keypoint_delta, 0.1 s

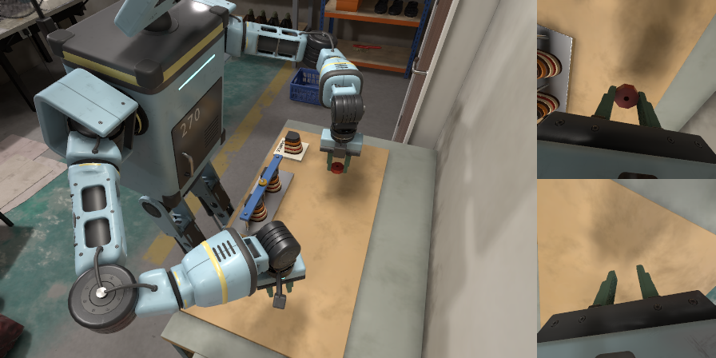R -1 764 343, 0 100 0, -97 0 -23, 35. L 181 691 687, 1 100 0, 97 -1 -25, 36. Base. Camera 840, -3 73 68, 100 4 0

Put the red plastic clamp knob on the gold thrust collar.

R500500500 L449488494490500520505500483 B500500500
